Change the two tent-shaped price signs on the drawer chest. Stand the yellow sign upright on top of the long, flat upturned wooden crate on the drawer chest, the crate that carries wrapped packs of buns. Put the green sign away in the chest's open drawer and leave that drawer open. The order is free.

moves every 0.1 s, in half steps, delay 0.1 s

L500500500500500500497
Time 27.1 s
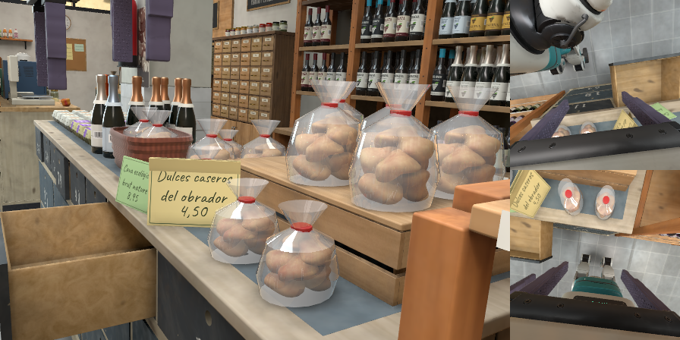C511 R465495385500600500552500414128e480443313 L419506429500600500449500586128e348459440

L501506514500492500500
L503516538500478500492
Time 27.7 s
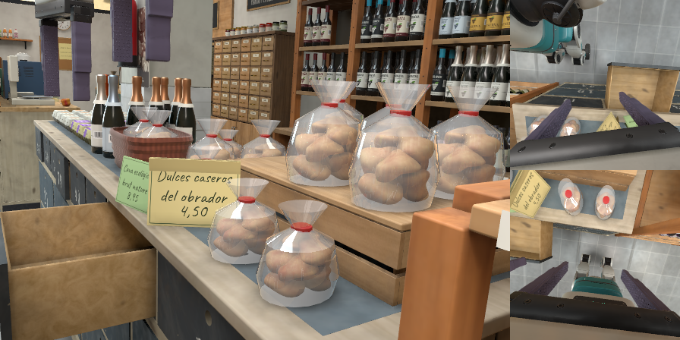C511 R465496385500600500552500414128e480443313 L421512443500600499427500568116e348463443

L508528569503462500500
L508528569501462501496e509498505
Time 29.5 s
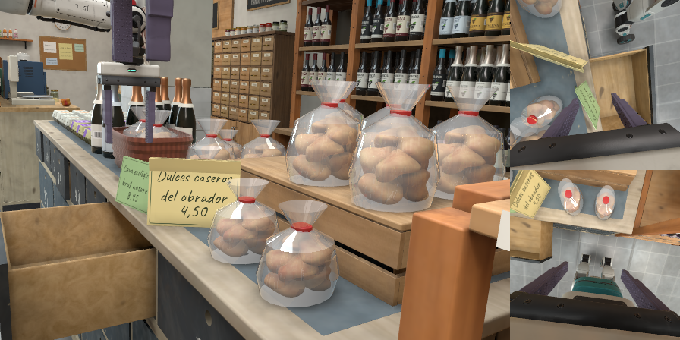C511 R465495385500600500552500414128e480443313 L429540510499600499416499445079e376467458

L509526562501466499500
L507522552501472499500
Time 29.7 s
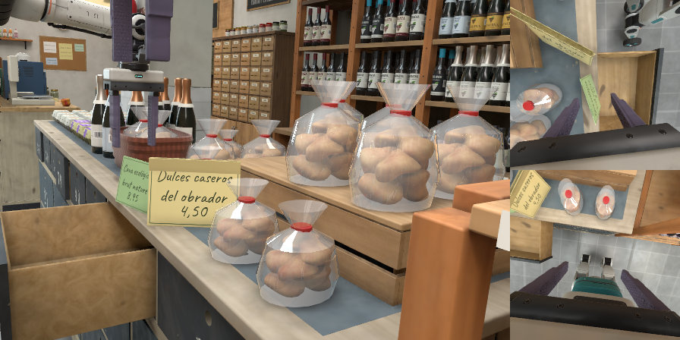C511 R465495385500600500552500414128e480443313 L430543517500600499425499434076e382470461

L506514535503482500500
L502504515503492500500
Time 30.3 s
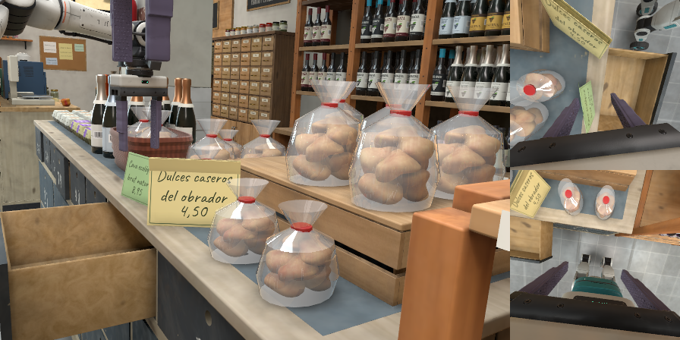C511 R465495385500600500552500414128e480443313 L431544522500600500431500428076e385472462

L497500533500502500500
L495500547500504500500
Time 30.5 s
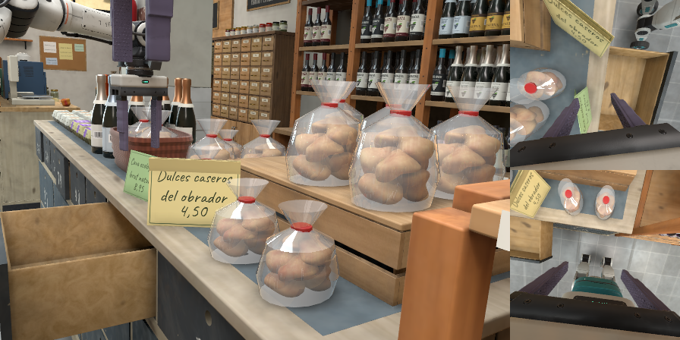C511 R465495385500600500552500414128e480443313 L430544525500600500430500428076e388474463

L494500554
L497500545500502500500
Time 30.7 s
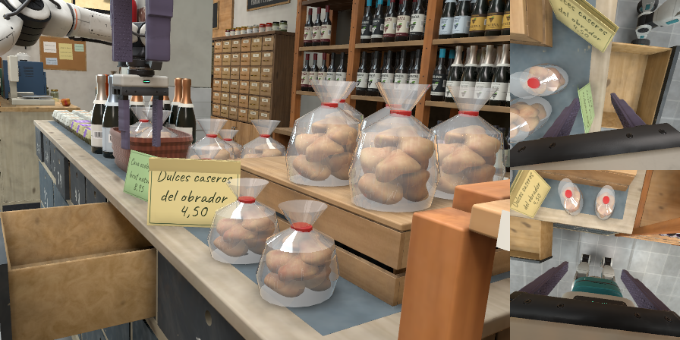C511 R465495385500600500552500414128e480443313 L430544531500600500429500429076e395479465

L499500531
L501500517
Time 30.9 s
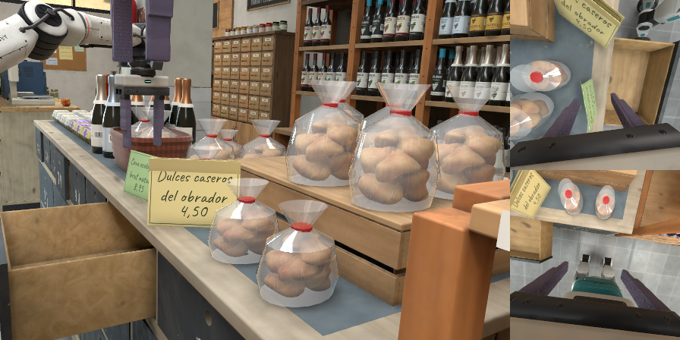C511 R465496385500600500552500414128e480443313 L429544535500600499429500430076e400484466

L500500506
hold
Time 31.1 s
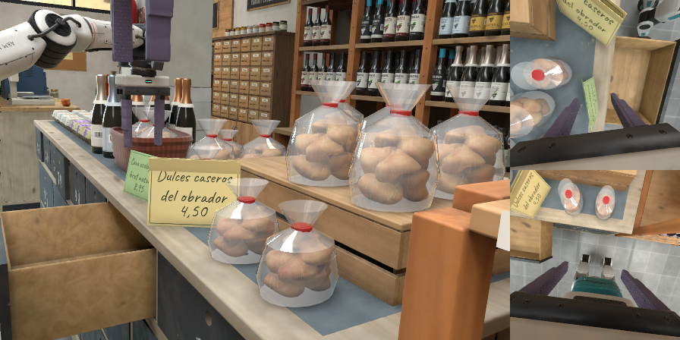C511 R465495385500600500552500414128e480443313 L430544535500600500429500430076e401485467

hold
hold
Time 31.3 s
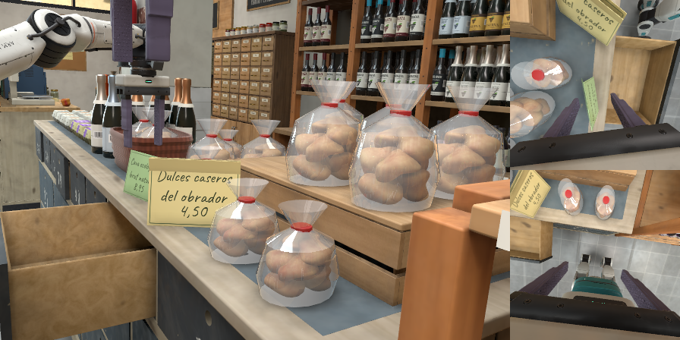C511 R465495385500600500552500414128e480443313 L430544536500600500429500430076e401485466

L508500512512500511500
L517498520521500522500
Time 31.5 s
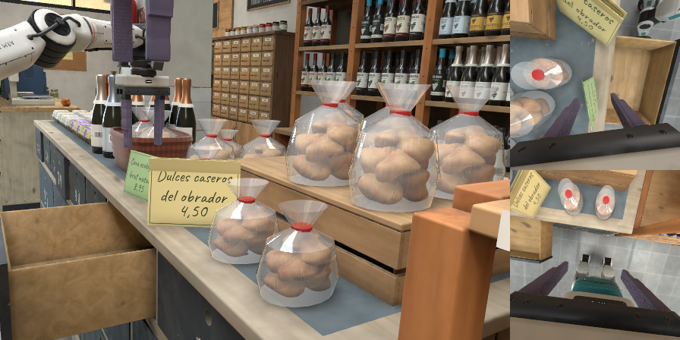C511 R465495385500600500552500414128e480443313 L430545537497600503429500430076e402484466

L521494522524502524500
L517496520522502523500
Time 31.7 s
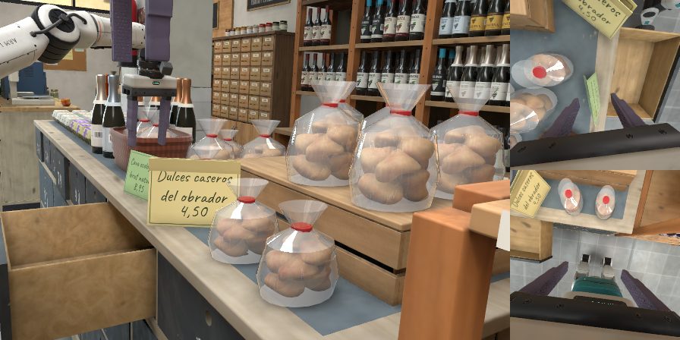C511 R465496385500600500552500414128e480443313 L432544539488599512429500430076e406482464

L509498514515500513500
hold
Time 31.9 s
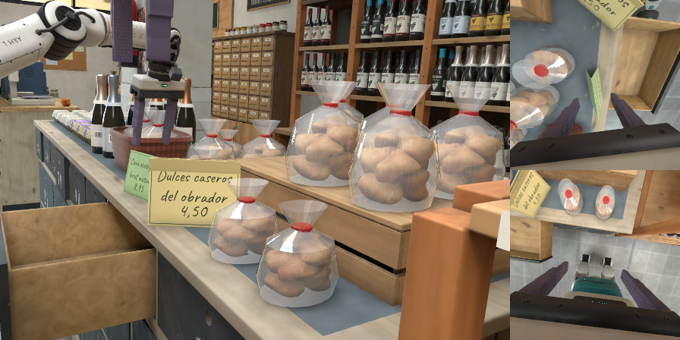C511 R465496385500600500552500414128e480443313 L433544540482597518429500430076e408481463

hold
L500500500
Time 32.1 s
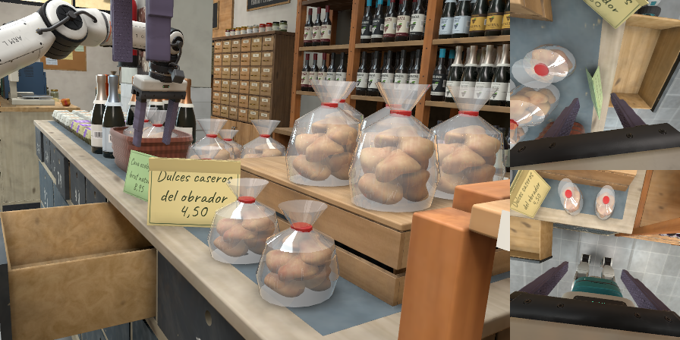C511 R465495385500600500552500414128e480443313 L434544541482597519429500430076e408481463

L500504500
L496522504
L490544508500500500473
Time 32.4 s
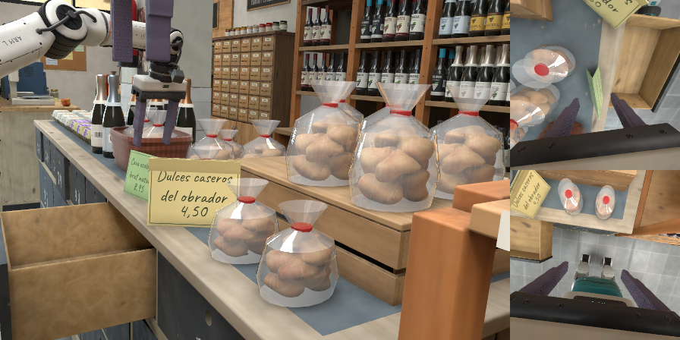C511 R465495385500600500552500414128e480443313 L434544541482597519429500430076e408482463

L488560511
L488566511500500500472
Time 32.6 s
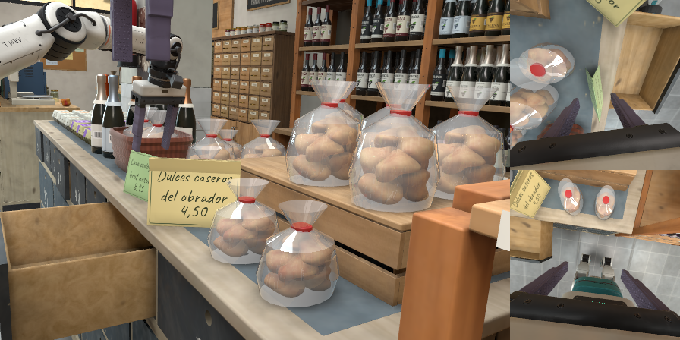C511 R465495385500600500552500414128e480443313 L432550542482597518429500430076e407483465

L491556510
L493538507
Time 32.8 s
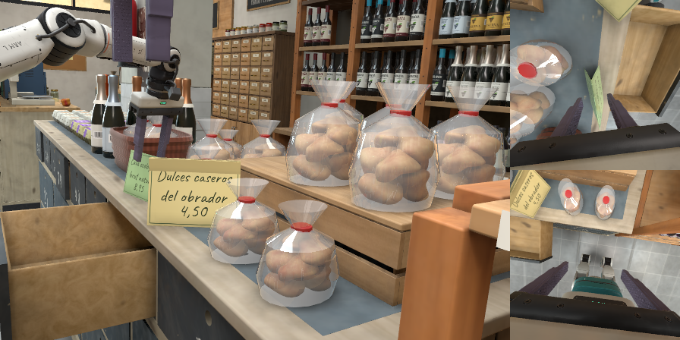C511 R465495385500600500552500414128e480443313 L431558543482597518429500430048e406486466

L496518504
hold
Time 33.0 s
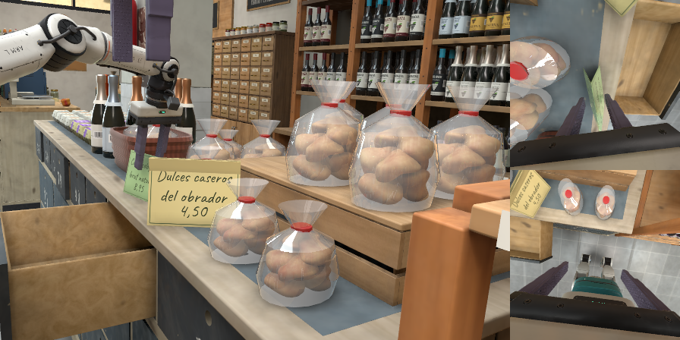C511 R465495385500600500552500414128e480443313 L430561544482597518429500430048e406487466

hold
L500500500500500500460
L500500500500500500460
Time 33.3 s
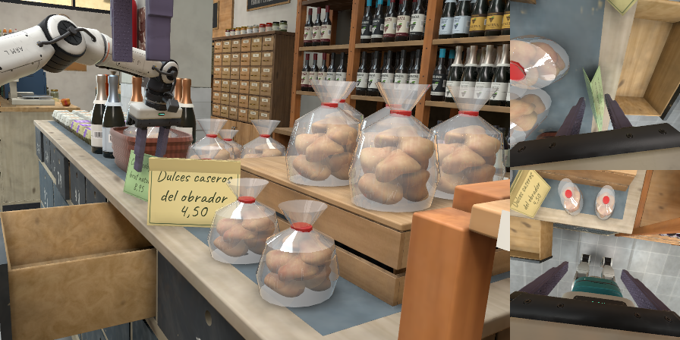C511 R465495385500600500552500414128e480443313 L430561544482597518429500430048e406487466

L500500500500500500460
L500500500500500500465
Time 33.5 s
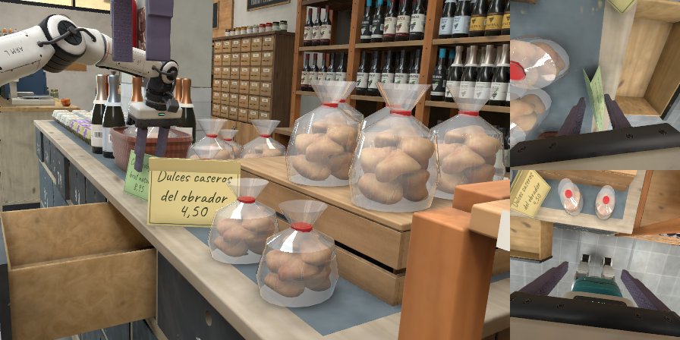C511 R465495385500600500552500414128e480443313 L430561544482597518429500430025e406487466

hold
hold
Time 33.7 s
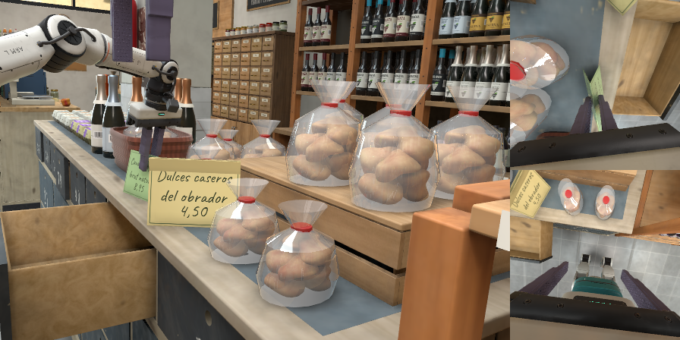C511 R465495385500600500552500414128e480443313 L430561544482597518429500430018e406487466

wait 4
L497474497
L491450492
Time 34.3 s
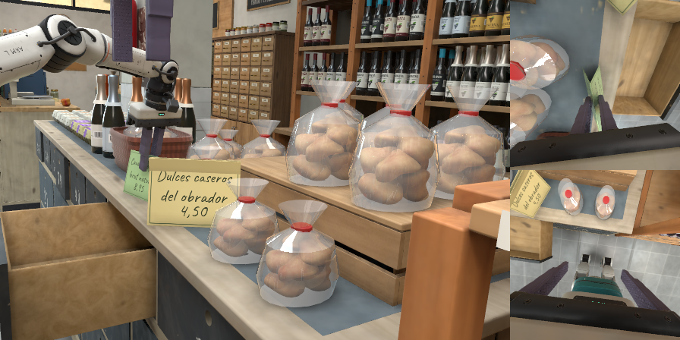C511 R465496385500600500552500414128e480443313 L430559544482597519429500430018e406486466

L468452476
L443470462
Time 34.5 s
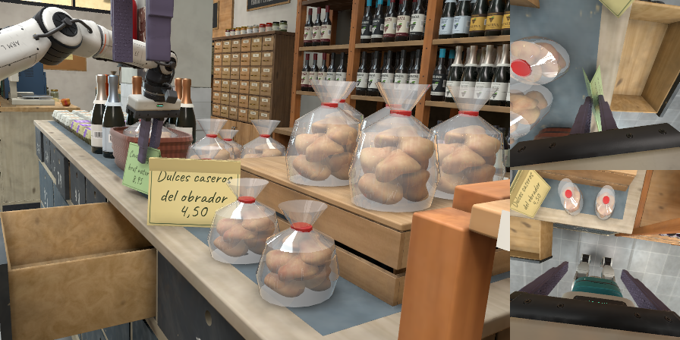C511 R465496385500600500552500414128e480443313 L427553541482597519429500430018e401480465

L430484450499498501500
L421494442
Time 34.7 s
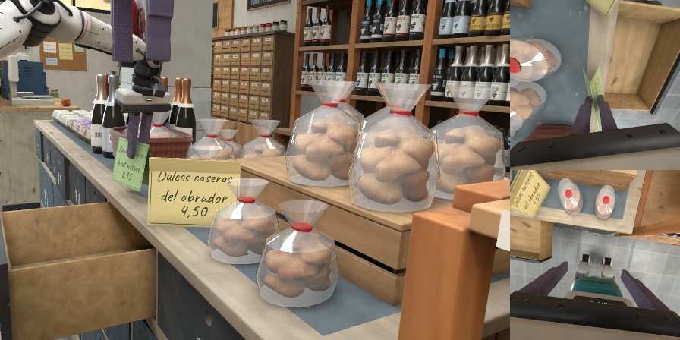C511 R465495385500600500552500414128e480443313 L419552536482596519429501430018e390472462

L416504438499498501500
L415514436e403468467
